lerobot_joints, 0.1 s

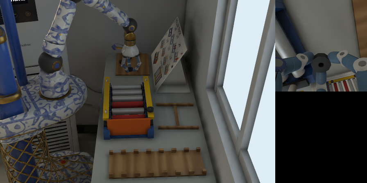R joints -15 22 -23 113 12 47 -28, 473 -29 109, 1 1 -100, 97 22 1, 26, tips 0 -22 146, 18 10 147, -18 11 146. Torso joints 493. Base. Camera -302 -1437 1071, 41 71 -57, 87 -50 0
{"j1.pos": -15.0, "j2.pos": 22.0, "j3.pos": -23.1, "j4.pos": 112.7, "j5.pos": 12.5, "j6.pos": 47.3, "j7.pos": -28.0, "grip.pos": 18, "thumb_x.pos": 0.0, "thumb_y.pos": -21.7, "thumb_z.pos": 146.4, "index_x.pos": 18.1, "index_y.pos": 10.4, "index_z.pos": 146.6, "middle_x.pos": -17.9, "middle_y.pos": 10.6, "middle_z.pos": 146.4, "t1.pos": 492.8, "forward.pos": 0.0, "left.pos": 0.0, "turn_left.pos": 0.0}

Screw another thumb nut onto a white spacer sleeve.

{"j1.pos": -10.3, "j2.pos": 15.8, "j3.pos": -24.1, "j4.pos": 118.9, "j5.pos": 9.2, "j6.pos": 47.2, "j7.pos": -38.6, "grip.pos": 8, "thumb_x.pos": 0.0, "thumb_y.pos": -16.4, "thumb_z.pos": 144.5, "index_x.pos": 10.8, "index_y.pos": 5.8, "index_z.pos": 143.6, "middle_x.pos": -11.1, "middle_y.pos": 7.3, "middle_z.pos": 143.9, "t1.pos": 492.8, "forward.pos": -0.1, "left.pos": -0.1, "turn_left.pos": 0.0}
